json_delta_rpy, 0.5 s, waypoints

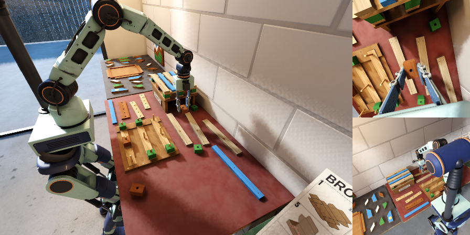R 567 -29 121, 1 1 -100, 100 -7 1, 35. Base. Camera 222 -754 630, 31 75 -59, 92 -39 -1

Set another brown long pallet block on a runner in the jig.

{"arm": {"position": {"x": -149.3, "y": -43.9, "z": -16.1}, "rotation": {"roll": 0.0, "pitch": 0.6, "yaw": 3.7}, "grip": 0.00}}
